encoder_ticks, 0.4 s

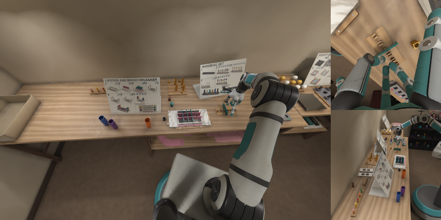R joints 5 58 67 0 55 60, 729 -58 908, -1 0 -100, 42 -91 -1, 14, tips 0 -15 147, 113 -37 129, 9 12 146, -9 12 147, -113 -37 129. Torso joints 742. Base. Camera 10 212 1676, 51 20 -83, 36 -93 0
2105,2707,2815,2051,2676,2727,14,0,-15,147,113,-37,129,9,12,146,-9,12,147,-113,-37,129,742,0,0,2048

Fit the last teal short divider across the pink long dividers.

2106,2710,2818,2052,2665,2725,14,0,-16,146,113,-37,129,9,13,146,-9,13,147,-113,-36,129,742,0,0,2048
